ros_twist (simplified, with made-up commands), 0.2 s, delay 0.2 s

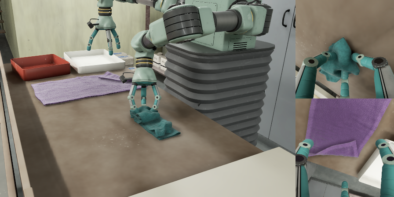R 412 -297 158, 0 1 -100, -9 -100 -1, 142, tips 0 -83 146, 71 41 147, -71 41 146. L 425 128 25, 17 38 -91, -37 -83 -42, 40, tips 0 26 146, 25 -15 147, -25 -14 147. Base. Camera 848 959 440, -43 -82 -37, -89 46 2

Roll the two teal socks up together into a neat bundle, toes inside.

right_twist: {linear: {x: 0.000, y: 0.000, z: 0.000}, angular: {x: 0.00, y: 0.00, z: 0.00}}
right_gripper: {position: 0.142}
right_thumb: {thumb_x: 0.000, thumb_y: 0.000, thumb_z: 0.000}
right_index: {index_x: 0.000, index_y: 0.000, index_z: 0.000}
right_middle: {middle_x: 0.000, middle_y: 0.000, middle_z: 0.000}
left_twist: {linear: {x: 0.000, y: 0.000, z: -0.008}, angular: {x: 0.00, y: 0.00, z: 0.00}}
left_gripper: {position: 0.016}
left_thumb: {thumb_x: 0.000, thumb_y: -0.009, thumb_z: 0.001}
left_index: {index_x: -0.005, index_y: 0.004, index_z: 0.000}
left_middle: {middle_x: 0.005, middle_y: 0.003, middle_z: 0.005}
cmd_vel: {linear: {x: 0.000, y: 0.000}, angular: {z: 0.00}}
